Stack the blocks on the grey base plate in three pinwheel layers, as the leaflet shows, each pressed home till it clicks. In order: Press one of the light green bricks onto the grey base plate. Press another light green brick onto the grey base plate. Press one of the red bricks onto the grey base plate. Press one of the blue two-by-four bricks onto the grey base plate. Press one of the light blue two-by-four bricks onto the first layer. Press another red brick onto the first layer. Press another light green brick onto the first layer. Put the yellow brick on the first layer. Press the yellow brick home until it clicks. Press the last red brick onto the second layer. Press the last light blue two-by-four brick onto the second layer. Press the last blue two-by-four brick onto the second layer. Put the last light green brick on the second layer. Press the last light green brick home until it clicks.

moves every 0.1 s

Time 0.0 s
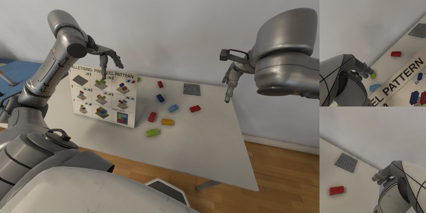C548 R568570339500600500540500592104t509490633i525612635m507613635r489613631e637537276 L442575381500600500460500408104t509510633i525388635m507387635r489387631e375580317

R501499499 L500499498
Ri499500500m500498500
Ri497500500m499479498r500489501 L501499499
R500500498i494500500m498453484r499455493
Ri493500499m500442458r499437468
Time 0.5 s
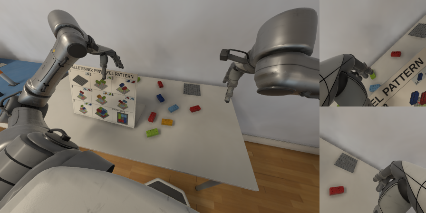C548 R568570339500600500540500592088t509490633i520612635m505577627r488582630e636537276 L442575381500600500460500408104t509510633i525388635m507387635r489387631e375580317

Rm501458454r500446443
Rm502482467r501475449
Rr501494476
Rm500499493r501499493
Rm500500495r501501497
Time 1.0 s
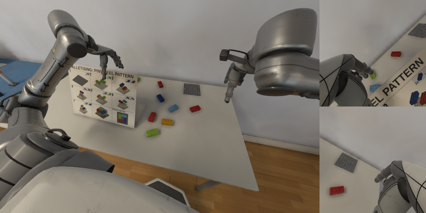C548 R568570339500600500540500592074t509490633i517612634m506547583r489542574e636537276 L442575381500600500460500408104t509510633i525388635m507387635r489387631e375580317

hold
Rr500501498
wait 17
R499499499t500502501i499498501
R489498503500498500500t501506501i499491502
R477498508500495500500t501509501i499487502
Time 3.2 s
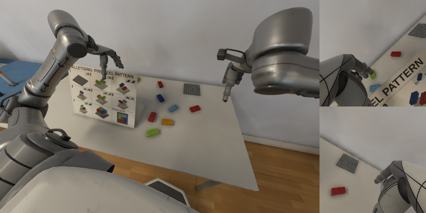C548 R565570340500600500539500592068t509493634i516606636m507547581r489544571e635537277 L442575381500600500460500408104t509510633i525388635m507387635r489387631e375580317

R462498514501492500500t501510500i500486500
R452499517501490500500i500490499
R447501517501489500500i501492500
R448506513500488500500t500502498i500492500
R454518502501488500500t501505500
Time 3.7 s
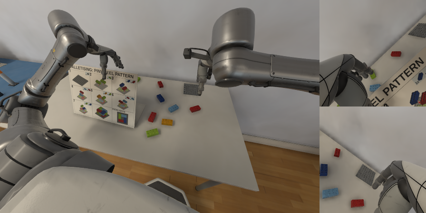C548 R541571348501600499521500598049t511503634i516590636m507547581r489544571e620537293 L442575381500600500460500408104t509510633i525388635m507387635r489387631e376580317

R460530490501488501500t502509500i500496500
R463538482501488501500t502510500i500495500e484525513
R464541480500489501500t502511500i500495500e484526513
R464541481500489501500t500503500i500495499m500500499
R464542480500488501500t501515499i502483497m500500497r500500498
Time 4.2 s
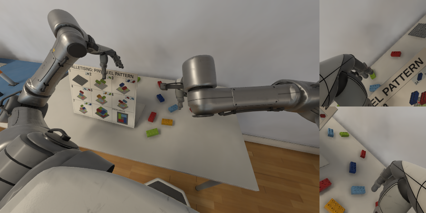C548 R521591340501600500501500600033t513515634i516582635m507547580r489544571e610549301 L442575381500600500460500408104t509510633i525388635m507387635r489387631e376580317

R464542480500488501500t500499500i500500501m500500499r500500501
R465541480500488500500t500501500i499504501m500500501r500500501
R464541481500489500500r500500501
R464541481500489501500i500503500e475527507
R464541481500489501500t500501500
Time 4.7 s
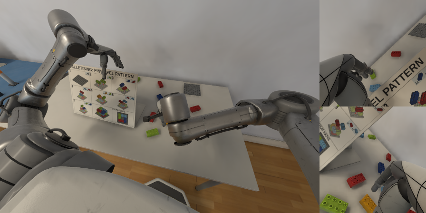C548 R503613331501600500480500598031t513518634i516583636m507547580r489544571e598565306 L442575381500600500460500408104t509510633i525388635m507387635r489387631e376580317

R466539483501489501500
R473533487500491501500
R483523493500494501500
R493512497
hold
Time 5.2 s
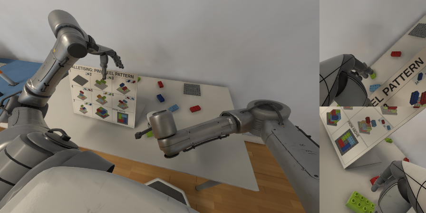C548 R492626326500600500469500595031t513518634i517583636m507547580r489544571e590575306 L442575381500600500460500408104t509510633i525388635m507387635r489387631e376580317

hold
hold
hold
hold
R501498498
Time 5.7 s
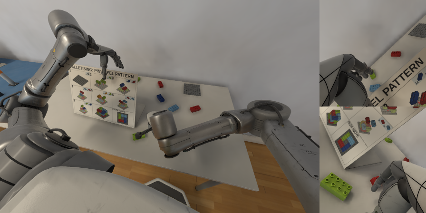C548 R492626326500600500469500595031t513518634i517583636m507547580r489544571e590575306 L442575381500600500460500408104t509510633i525388635m507387635r489387631e376580317

hold
hold
hold
R510495502
R522491506
R537487511e536485489
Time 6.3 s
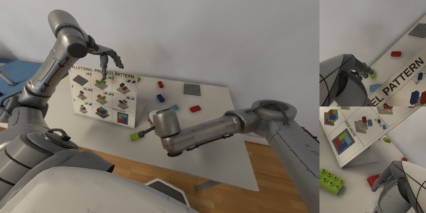C548 R497624328500600500469500595031t513518634i517583636m507547580r489544571e594574305 L442575381500600500460500408104t509510633i525388635m507387635r489387631e376580317

R547486514500501500500e543479485
R552484516
R553484517500501500500
R552484517500501500500
R552485518
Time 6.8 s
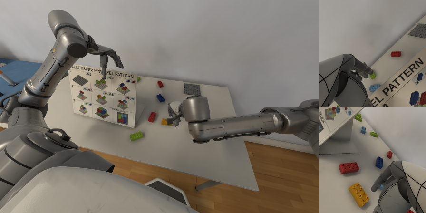C548 R521617336500600500471500596031t513519634i517583636m507547580r489544571e617564294 L442575381500600500460500408104t509510633i525388635m507387635r489387631e376580317

R550489522500501499500
R548493527e526484478
R546497532500501500500e522486480
R545498534e517489483
R545499534501502500500e513492486
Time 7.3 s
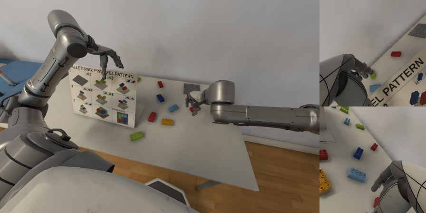C548 R546614351500600500472500596031t513519634i517583636m507547580r489544571e631556283 L442576381500600500460500408104t509510633i525388635m507387635r489387631e375580317

R544499533e511492488
R537499528e506492494 L500499498
R527498521
R514498511
R505498503
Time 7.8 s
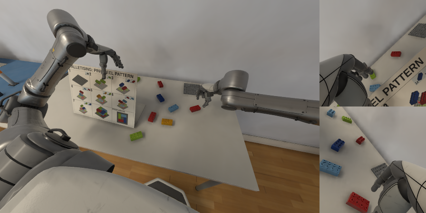C548 R562613364500600500473500596031t513519634i517583636m507547580r489543571e634552279 L442575381500600500460500408104t509510633i525388635m507387635r489387631e375580317

hold
hold
hold
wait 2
R500500498
hold
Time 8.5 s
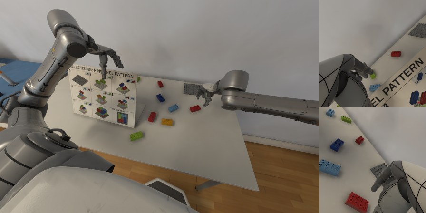C548 R562613364501600501473500596031t513519634i517583636m507547580r489543571e634552279 L442575381500600500460500408104t509510633i525388635m507387635r489387631e375580317

hold
R500499499
hold
R500497499 L501497498
R500492499e499494501 L501492498e501492501
R501484499e499486501 L500484499e501484500
R501477498e499478501 L500476499e501477500
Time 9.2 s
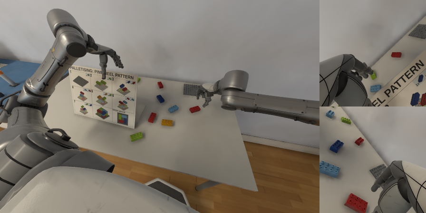C548 R562613364501600501473500596031t513519634i517583636m507547580r489543571e634552279 L442575381500600500460500408104t509510633i525388635m507387635r489387631e375580317

R500472498e499475501 L500471498e501474502
R500469499e499473501 L501469498e501472503
R501471499e499474501 L501471499e501473503
R501475499e499476501 L500474499e501475502
R500477499e499477501 L500476498e500477501
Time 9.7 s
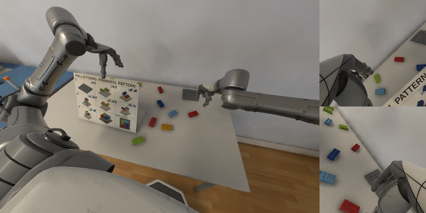C548 R562612364501600500473500596031t513519634i517583636m507547580r489543571e634552279 L442574381500600500460500408104t509510633i525388635m507387635r489387631e375579318

R500479499e499480501 L500478498e500479501
R501480498e499482501 L501480498e501481501
R501480498e499481501 L501480499e501481501
R501482499e499482501 L501482498e501482500
R500489499e499488501 L500489498e501488499
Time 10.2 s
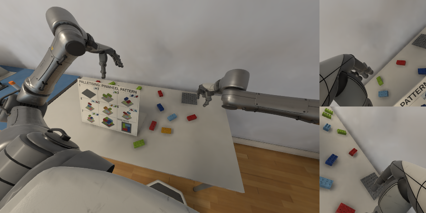C548 R562612364501600501473500596031t513519634i517583636m507547580r489543571e634551279 L442574381500600500460500408104t509510633i525388635m507387635r489387631e375579317

hold
hold
hold
hold
hold
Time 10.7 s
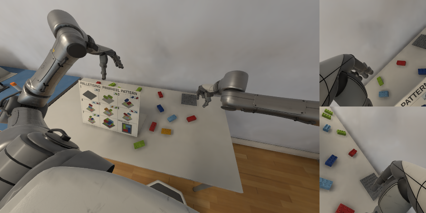C548 R562614364501600500473500596031t513519634i517583636m507547580r489544571e634552279 L442575381500600500460500408104t509510633i525388635m507387635r489387631e375580317

B501502503
B504508512
R500499499 B508518525
B513528539
B516537551
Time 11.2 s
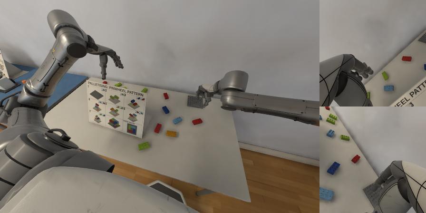C548 R561613365500600501473499596031t513518634i517583636m507547580r489543571e630552284 L441575381499600500460500408104t509510633i525388635m507387635r489387631e371580317

B519545562
B521551570
R498498498500500500500 B522555577
B523557580
B523558581
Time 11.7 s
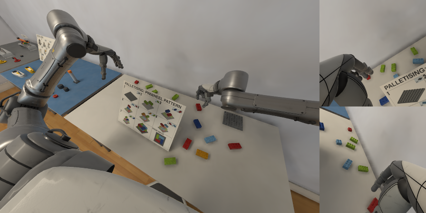C548 R561614364500600500473500596031t513518634i517583636m507547580r489543571e634552279 L441575380500600500460500408104t509510633i525388635m507387635r489387631e375580316

B523556578
B521553573
B520547566
B517541557
B514533546
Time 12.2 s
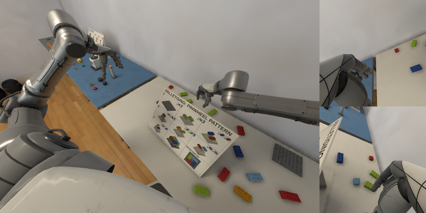C548 R562613363501600500473500596031t513519634i517583636m507547580r489543571e635552278 L442575380500600500460500408104t509510633i525388635m507387635r489387631e376580316

B510523533
B506513519
hold
hold
hold
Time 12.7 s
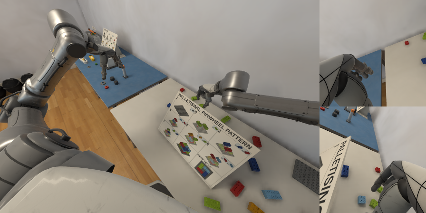C548 R562613364500600500473500596031t513519634i517583636m507547580r489543571e635552279 L442575380500600500460500408104t509510633i525388635m507387635r489387631e376580317

hold
hold
hold
hold
hold
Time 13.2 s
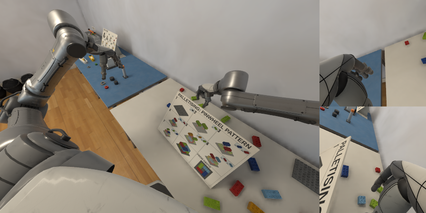C548 R562614364500600500473500596031t513519634i517583636m507547580r489544571e634552279 L442575381500600500460500408104t509510633i525388635m507387635r489387631e376580317

hold
hold
R504508507
R509517515
R515528524
